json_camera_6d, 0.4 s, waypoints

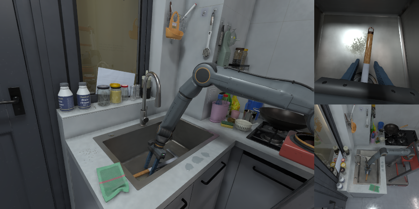R -53 415 944, -36 93 12, -56 -32 76, 56. Camera 720, 8 -94 -33
{"arm": {"position": [-0.053, 0.415, 0.944], "rotation": [-0.746, -0.208, -0.633, -0.561, -0.318, 0.765], "gripper": 0.056}}

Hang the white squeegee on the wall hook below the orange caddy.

{"arm": {"position": [-0.053, 0.415, 0.945], "rotation": [-0.745, -0.208, -0.633, -0.560, -0.320, 0.764], "gripper": 0.000}}
